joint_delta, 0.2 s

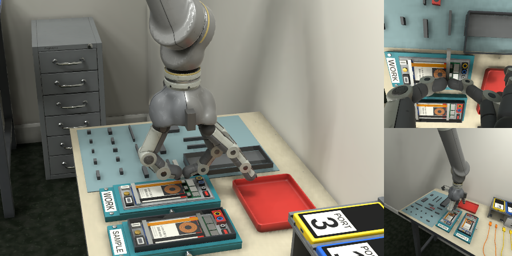R joints 28 60 -11 95 15 31 -51, 513 -335 46, 1 0 -100, 98 -19 1, 0, tips 0 -14 158, 30 116 164, 0 9 160, -30 115 164. Torso joints 913. Base. Camera 130 -1182 590, 38 81 -44, 91 -42 1

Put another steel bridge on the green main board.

R521519499466490514487500t500501499i500500500m500499500r500500500 B500500500
